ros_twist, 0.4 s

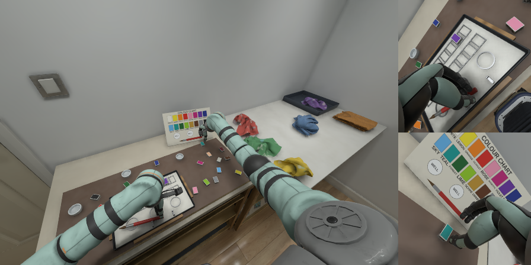R 654 -405 77, 0 0 -100, 99 -13 0, 37, tips 13 15 104, 18 64 105, 4 64 105. L 370 -57 67, -43 2 -90, -90 3 43, 7, tips 13 -29 105, 18 -49 105, 3 -49 105. Base. Camera 115 -46 627, 67 -41 -62, -49 -87 4

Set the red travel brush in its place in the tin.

right_twist: {linear: {x: 0.000, y: 0.000, z: 0.000}, angular: {x: 0.00, y: 0.00, z: 0.00}}
right_gripper: {position: 0.037}
right_thumb: {thumb_x: 0.000, thumb_y: 0.000, thumb_z: 0.000}
right_index: {index_x: 0.000, index_y: 0.000, index_z: 0.000}
right_middle: {middle_x: 0.000, middle_y: 0.000, middle_z: 0.000}
left_twist: {linear: {x: 0.021, y: 0.079, z: 0.038}, angular: {x: -0.01, y: -0.65, z: -0.29}}
left_gripper: {position: 0.027}
left_thumb: {thumb_x: 0.000, thumb_y: 0.013, thumb_z: 0.000}
left_index: {index_x: 0.000, index_y: -0.016, index_z: 0.000}
left_middle: {middle_x: 0.000, middle_y: -0.013, middle_z: 0.000}
cmd_vel: {linear: {x: 0.000, y: 0.000}, angular: {z: 0.000}}
